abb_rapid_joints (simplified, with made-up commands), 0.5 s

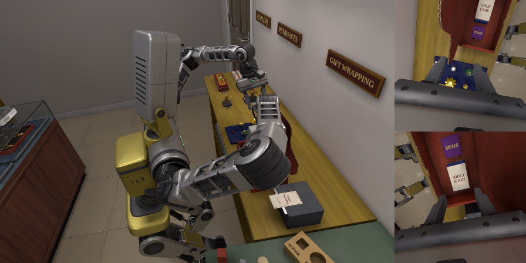R joints 136 34 -119 109 -56 76 -18, 392 -119 142, 4 4 -100, 99 -16 4, 56. L joints 128 31 -102 90 -55 81 -43, 454 71 224, 12 -28 -95, -97 16 -17, 55. Torso joints 308. Base. Camera 71 -664 728, 13 79 -60, 95 -26 -14
T_ROB_R: MoveAbsJ [136.1,33.7,-118.7,109.1,-55.6,76.4,-18.2], v10, fine, tool0;
T_ROB_R: g_MoveTo 56.1;
T_ROB_L: MoveAbsJ [127.5,31.1,-101.9,89.7,-55.5,80.9,-43.0], v10, fine, tool0;
T_ROB_L: g_MoveTo 55.3;
Set_torso [308.3];
Set_base [0.0,0.0,0.0];

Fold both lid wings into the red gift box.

T_ROB_R: MoveAbsJ [144.1,47.6,-114.6,106.9,-53.4,83.4,-27.4], v300, fine, tool0;
T_ROB_L: MoveAbsJ [127.1,28.3,-101.8,87.4,-55.4,80.3,-42.6], v40, fine, tool0;
